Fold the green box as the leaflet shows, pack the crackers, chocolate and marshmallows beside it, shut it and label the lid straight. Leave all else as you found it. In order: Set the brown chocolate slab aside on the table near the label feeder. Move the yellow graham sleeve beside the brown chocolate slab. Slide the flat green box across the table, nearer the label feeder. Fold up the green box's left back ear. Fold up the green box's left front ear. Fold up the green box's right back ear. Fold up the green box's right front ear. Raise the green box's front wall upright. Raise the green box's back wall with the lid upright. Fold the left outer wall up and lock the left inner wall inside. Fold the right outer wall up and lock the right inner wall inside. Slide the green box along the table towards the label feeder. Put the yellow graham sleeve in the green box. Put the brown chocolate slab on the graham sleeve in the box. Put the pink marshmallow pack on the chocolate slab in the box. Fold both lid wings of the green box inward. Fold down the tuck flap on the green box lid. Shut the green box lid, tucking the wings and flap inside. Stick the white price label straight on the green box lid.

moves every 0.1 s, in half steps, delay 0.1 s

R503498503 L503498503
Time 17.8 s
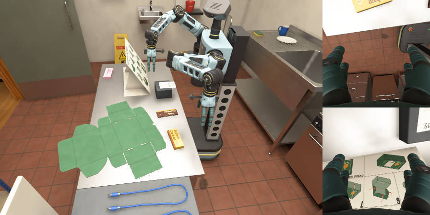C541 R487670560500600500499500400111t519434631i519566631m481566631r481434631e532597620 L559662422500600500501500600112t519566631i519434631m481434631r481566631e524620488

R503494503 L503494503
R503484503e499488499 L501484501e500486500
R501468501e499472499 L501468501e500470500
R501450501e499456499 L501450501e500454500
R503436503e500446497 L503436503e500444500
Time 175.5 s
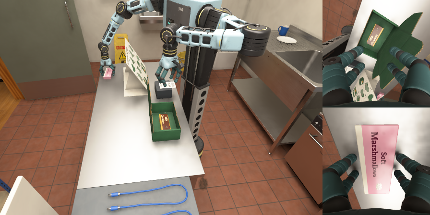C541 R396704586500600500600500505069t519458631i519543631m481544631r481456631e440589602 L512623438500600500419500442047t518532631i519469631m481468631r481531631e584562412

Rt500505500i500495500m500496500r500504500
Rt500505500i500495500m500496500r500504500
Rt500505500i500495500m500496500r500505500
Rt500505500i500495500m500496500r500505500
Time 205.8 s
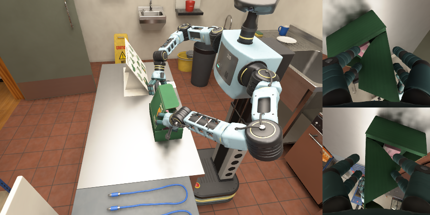C541 R501672474489578438587538532060t519462631i519538631m481538631r481462631e548612572 L512675416470577556412455514059t518538631i519463631m481462631r481543631e579604335

R531534515504486518500m500499500 Lr500492500
Lr500493500
Rr500505500 Lr500494500
Rr500507500 Lm500503500
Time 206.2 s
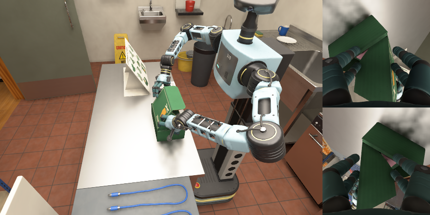C541 R505677476484577438580547537060t519462631i519538631m481537631r481457631e551612574 L513677416470577556413453517059t518538631i519463631m481460631r481538631e579604334

Rr500509500
Rr500510501 Lm500504500
R508504503501496513500r500511501 L514502500496500513500m500505500
R518510507502486534500r500512500 L533508502488502534500r500496500
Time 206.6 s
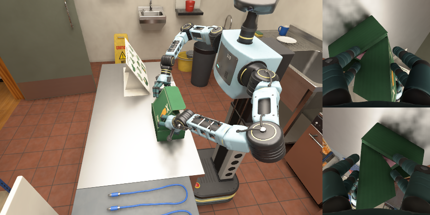C541 R506677476483577438579548538060t519462631i519538631m481537631r481458631e551612574 L513677415469577555414453517059t518538631i519463631m481460631r481537631e580604334

R527512507502482545500r500512500 L545512503484502552500m500506499
R527510507501484535500r500511499 L540512506487502561500
R522502512503496509500 L525510506491502554500m500501500
R517488523509512475500 L510506504495502535500m500498500
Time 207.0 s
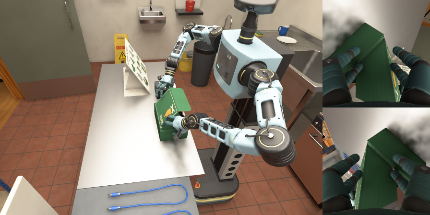C541 R509678478474573437566561544060t519462631i519538631m481537631r481465631e556612577 L519679416448569550431432523059t518538631i519463631m481465631r481537631e588609332

R514468531513526451500r500505500
R515446533521534438500 Lm500496501
R518424521529540438500r500497500 L500502500500500503500m500495501r500496500
R520402503539542442500r500494500 Lm500494501
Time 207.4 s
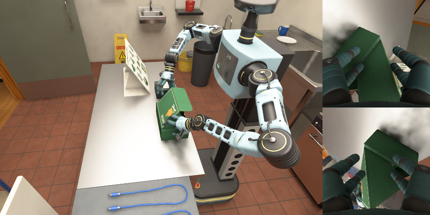C541 R512672482487584448586535536060t519462631i519538631m481537631r481469631e554609577 L519679416443566549436427524059t518538631i519463631m481467630r481537631e590610332

R519394485547542448500r500494500e407476445 Lm500493501r500497500
R519400468553538457500r500495500e385470419 Lm500492501
R523418444554530464500 Lm500491501
R531440406554518472500
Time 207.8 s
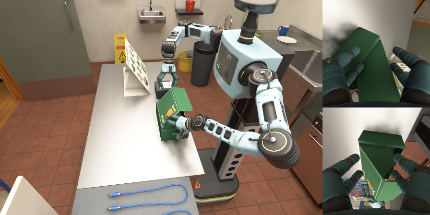C541 R515657479502596473598504521060t519462631i519538631m481537631r481463631e539605566 L519679416443566550436427523059t518538631i519463631m481466630r481537631e590610332

R540462372550508479500 Lm500490501
R547486353540502486500m500500501 Lm500489501
R551514352528502492500m500499500e426494310 Lm500489501
R554544361520502495500m500498500e455510334 Lr500499500
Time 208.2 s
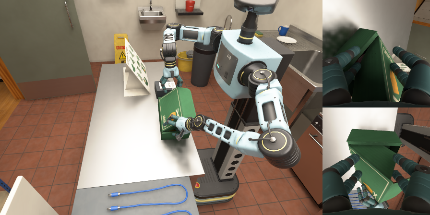C541 R521653460512599498598488519060t519462631i519538631m481547630r481462631e521602538 L518680414443565550436426523059t518538631i519463631m481457631r481536631e591609332

R551562375511504497500m500489501e473520355 Lm500502500e491512506
R501500504500502500500t500498500i500502500m500476504r500498500 L503500503497500500500i500499500m500506500
R503500506503502500500m500472503 L500500503496496499500m500507500r500501500
Rm500470503 Lm500507500
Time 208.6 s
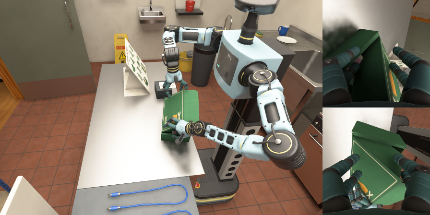C541 R524653457515599498596486524062t519461631i519539631m481549630r481461631e520603534 L519680413444561556439424522059t518538631i519463631m481459632r481536631e593609332

Rm500476500 Lm500506499
Li500499501m500505499r500501500
Lm500504499
R499502499m500492500
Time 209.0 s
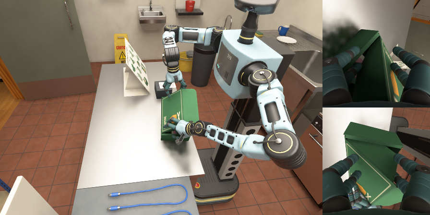C541 R524653457515599499596486523063t519460631i519540631m481532631r481461631e519603534 L519680412443562554438425522060t518538631i519462631m481463631r481538631e593609332

Rm500494500
R500504500499504501500m500497500 L500498506494498500500i500501500
R500510508496504501500m500498500 L500498511492498500500
R500516517490504501500m500499500 L498498516486498500500m500502500e475500503
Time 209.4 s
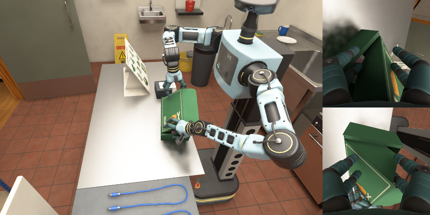C541 R524654458514599498596486523063t519460631i519540631m481533631r481461631e520603535 L519680413443563553438425522060t518538631i519462632m481463631r481538631e593609332

R500522525487504501500m500500501 L500498520483498500500
R501524530486502503500m500501501 L500498523480498500500
R501526530484502501500m500502500 L500498523480498500500
R502526528484502501500m500502500 L500498523480498500500
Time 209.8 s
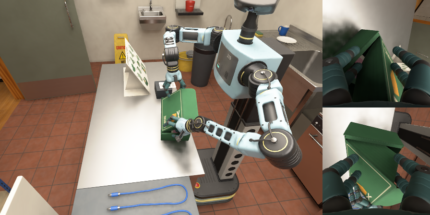C541 R524657462514599490597489523063t519460631i519540631m481536632r481461631e523606544 L519680415443567548438427528059t518538631i519462632m481463631r481538631e589610332

R501526527486502500500 L498500521480498500500m500501501
R502526528486502500500m500501500 L500500523479498501500
R501528527484502501500 L501502521479498501500
R501528527484504501500 L500502520479498501500r500499499
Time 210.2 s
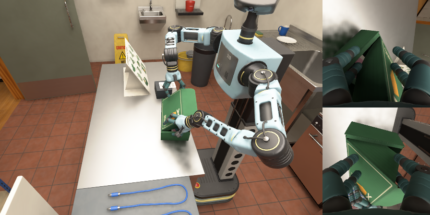C541 R524662466514597481596491525063t519460631i519540631m481539631r481461631e528609552 L519680418444571542438430535059t518538631i519462632m481463631r481538631e584611334

R503528525484504501500 L500502520480498500500
R503528525484502501500m500499500 L500502520480498500500
R501530524484502501500 L500504520480498500500
R501528524486502500500 L500504520480498500500r500499500
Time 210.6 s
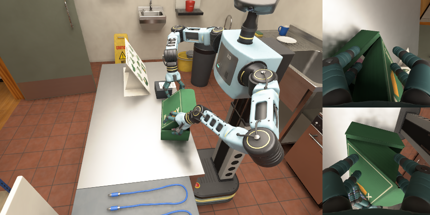C541 R524666471513595472597494525063t519460631i519540631m481540631r481461631e534611560 L519680420444575536438434541059t518538631i519462632m481463632r481538630e579612336

R505520523
R508510523m500499500
R517502531 Lm500501500r500499501
R521498544m500501500 Lm500501499
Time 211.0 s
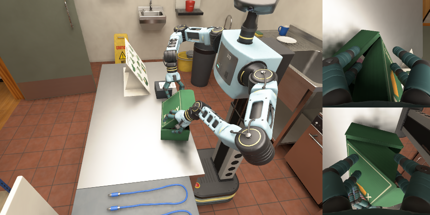C541 R525669474514594468597494524063t519460631i519540631m481539631r481461631e539612565 L518680422444577531437436544059t518538631i519462632m481463632r481537631e575613337

R519496557
R512496561 Lm500501499
R508496545500500500500
hold
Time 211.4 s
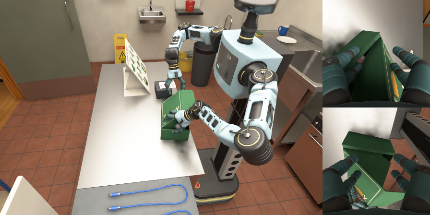C541 R527668483513594468597494524063t519460631i519540631m481539631r481461631e546609572 L518680422444577531437436544059t518538631i519462632m481462631r481537631e574613337

hold
R500500503
Lm500501500
hold
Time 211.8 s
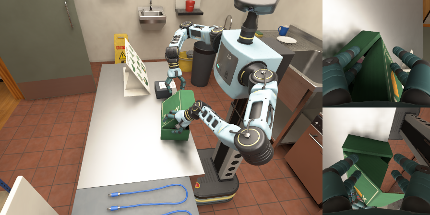C541 R527668484513594469597494524063t519460631i519540631m481539631r481461631e547609573 L518680422444577530437436544059t518538631i519462632m481462631r481537631e574613337

L499502501
L496502501r500500499 B498500500
L490502501 B496500500
L486502500m500501501 B493500500
L483502500 B491500499
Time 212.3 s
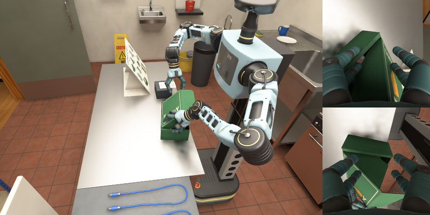C541 R528668484513594469597494524063t519460631i519540631m481539631r481461631e549609573 L518680422444577531437436544059t518538631i519462632m481462631r481538631e575613338

L479502498r500500501 B489501499
L473502498m500501500r500499501 B488501499
L469502497 B487501500
L466502497 B486500500
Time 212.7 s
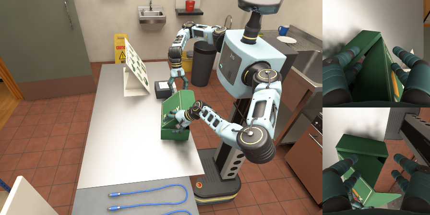C541 R533668485513594468597494524063t519460631i519540631m481539631r481461631e554609573 L519681422444577530437436545059t518538631i519462632m481463631r481539631e578613339

L465500495 B484500500
L462500495499498501500m500499500r500498500 B484500499
L462500495 B484501499
L462500495r500497500 B484501499
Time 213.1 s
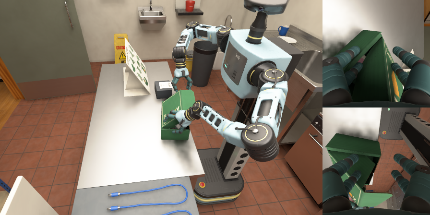C541 R540668486513594468597494524063t519460631i519540631m481539631r481461631e561609574 L519681422444577530437437545059t518538631i519462632m481464631r481539631e582612341

L460500494 B484501500
L460500494m500498500 B484501500
L463500494 B485501500
L466500494 B487500499
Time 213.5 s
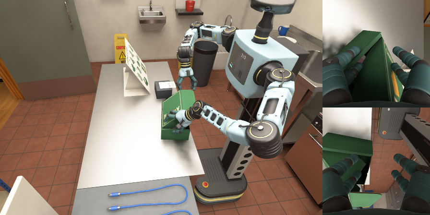C541 R546668486513594468597494524063t519460631i519540631m481539631r481461631e568609575 L519681422444577530437437544059t518538631i519462632m481464631r481539631e585611343

L472500494 B488500499
L473502495r500497499 B490500499
L477502497m500498499r500497499 B492501500
L483502497 B494500500
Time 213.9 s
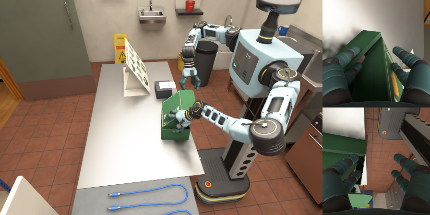C541 R551668487513594468597494523063t519460631i519540631m481539631r481461631e572609575 L519681422444577530437436544059t518538631i519462632m481463631r481538631e588611345

L486502497r500497500 B495500500
Lm500498500
hold
hold
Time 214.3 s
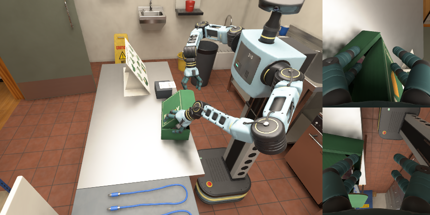C541 R553668487513594468597494523063t519460631i519540631m481539631r481461631e573609575 L519680422444577530437436544059t518538631i519462632m481462630r481537631e588611345

R519518487513512510500 L500486497500500500500
R537536475524524522500 L499474493m500498501
R549552461532534530500 L492466477
R547558451534536534500 L488466459m500501501r500499500
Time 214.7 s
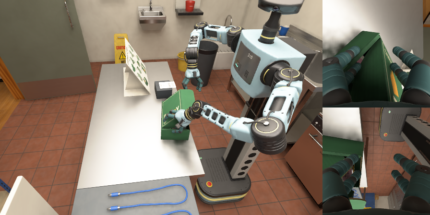C541 R555672485505597475599499516063t519460631i519540631m481539631r481461631e569612571 L518678422444577530437437544059t518538631i519462632m481459631r481536631e589609345

R537562441528532534500 L484474438m500503500r500501500
R526566432522526534500 L482482428m500503500r500502500
R516572422512518533500 L485488425
R511574414505510531500 L491490428
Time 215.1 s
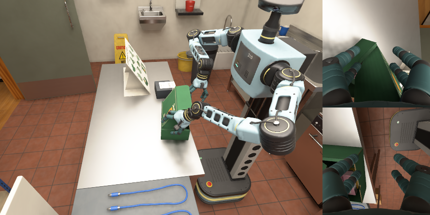C541 R561683476484598492599516500063t519460631i519540631m481540631r481461631e557623553 L516674412444577530437436544059t518538631i519462632m481461631r481536631e595606341

R503572408501504530500 L498490435
R497564411500500528500 L505488442
R495544435 L505490459
L504494479
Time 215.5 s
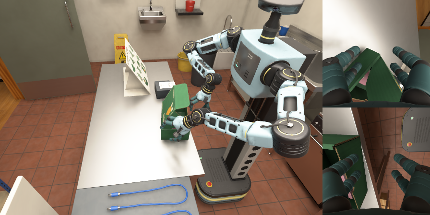C541 R560694462468595494595532498063t519460631i519540631m481540631r481461631e554633535 L515673401444577530437436544059t518538631i519462632m481462631r481537631e601604338

hold
hold
R500500503
hold
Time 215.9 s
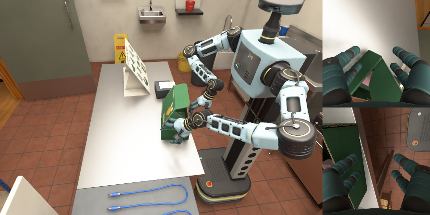C541 R560696459466594494594534498063t519460631i519540631m481540631r481461631e554634534 L515673400444577530437436544059t518538631i519462632m481462631r481537631e602603337

hold
hold
hold
L503498503
